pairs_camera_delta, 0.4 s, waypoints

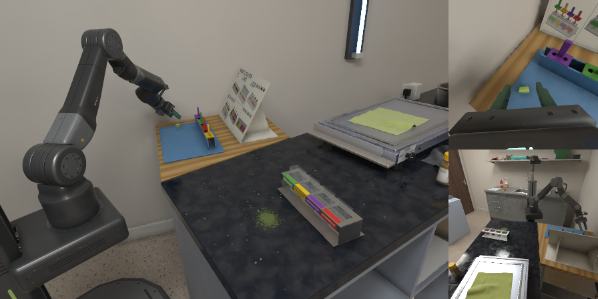R -265 -180 1490, 47 39 79, 79 21 -57, 54. Base. Camera 1366, -8 -89 -45

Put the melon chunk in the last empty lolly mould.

position x=+14 y=+40 z=+32 rotation rx=-0.2 ry=+0.7 rz=+0.5 grip=-22 | base forward=+0 left=+0 turn_left=+0.0
